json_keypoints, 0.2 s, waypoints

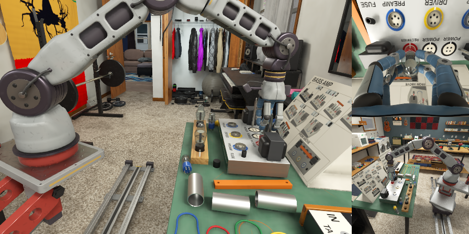R 693 -573 133, 1 0 -100, 93 37 1, 20, tips 20 -18 146, 18 19 146, -18 20 146, -18 -19 146. Camera -29 -609 391, 83 44 -34, 47 -88 1
{"arm": {"points": [691.3, -573.2, 253.3, 674.3, -580.8, 133.0, 711.6, -566.0, 133.5], "thumb": [19.5, -17.5, 145.8], "index": [18.4, 18.6, 145.9], "middle": [-18.4, 19.7, 145.6], "ring": [-18.4, -19.4, 146.2]}}

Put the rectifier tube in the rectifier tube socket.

{"arm": {"points": [691.3, -573.2, 252.7, 672.8, -581.6, 132.5, 713.1, -565.6, 133.0], "thumb": [19.5, -19.5, 145.9], "index": [18.4, 20.7, 146.0], "middle": [-18.4, 21.5, 145.8], "ring": [-18.4, -21.5, 146.2]}}
